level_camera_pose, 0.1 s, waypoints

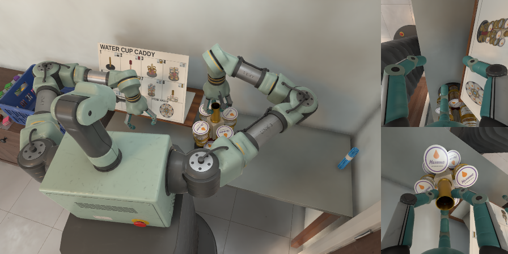R 42 778 634, -1 100 0, -95 -1 32, 28, tips 0 -21 146, 20 12 146, -19 12 146. L -274 892 675, 0 100 0, -22 0 98, 82, tips 0 49 146, 42 -24 146, -43 -25 146. Base. Camera 1859, -6 82 57, 100 7 0
R511695408499600500405499532028t500500500i500500500m500500500 L431723419500600500478500598082t500500500i500500500m500500500 B500500500

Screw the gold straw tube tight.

R511694408500600501450499587014t500525486i470483480m530483479 B500500499
